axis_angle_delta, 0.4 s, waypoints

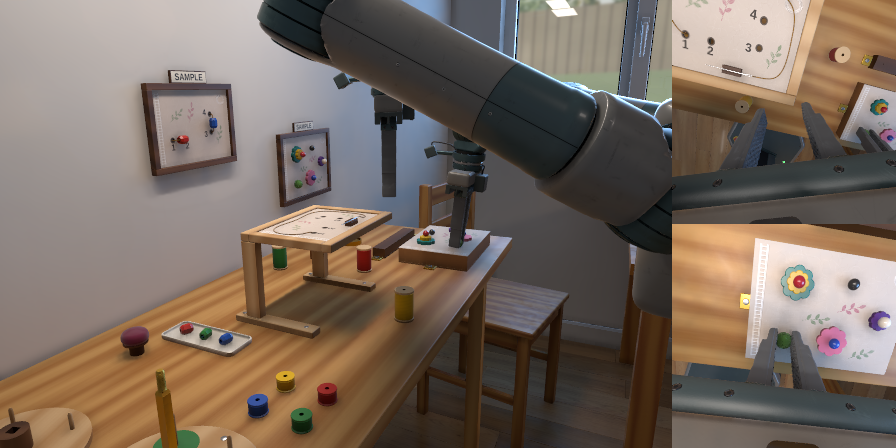R 533 -90 53, 11 3 -99, 28 -96 0, 19. L 523 158 213, 0 0 -100, 63 -77 0, 51. Base. Camera -62 858 380, 70 -67 -25, -70 -72 -3

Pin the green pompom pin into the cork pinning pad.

right position: 0.0 0.0 -0.1; rotation: 0.49 0.54 0.68 0.7; gripper: 3.2
left position: 0.1 0.0 0.0
base: 0.0 0.0 0.0
